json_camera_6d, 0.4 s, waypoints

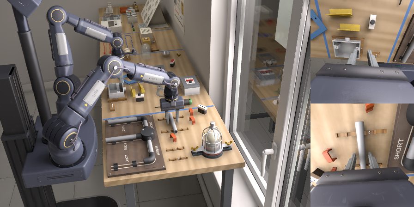R 85 83 1787, 6 85 52, -99 12 -9, 38. L -184 -132 1956, 6 85 52, 14 51 -85, 31. Base. Camera 1023, -6 -85 -52
{"right": {"position": [0.085, 0.083, 1.787], "rotation": [0.145, 0.509, -0.849, -0.988, 0.123, -0.095], "gripper": 0.038}, "left": {"position": [-0.184, -0.132, 1.956], "rotation": [0.988, -0.127, 0.090, 0.143, 0.506, -0.851], "gripper": 0.031}, "base": [0.000, 0.000, 0.000]}

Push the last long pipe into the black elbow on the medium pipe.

{"right": {"position": [0.085, 0.086, 1.788], "rotation": [0.144, 0.509, -0.848, -0.988, 0.124, -0.093], "gripper": 0.038}, "left": {"position": [-0.184, -0.132, 1.956], "rotation": [0.988, -0.127, 0.090, 0.143, 0.506, -0.851], "gripper": 0.031}, "base": [0.000, 0.000, 0.000]}
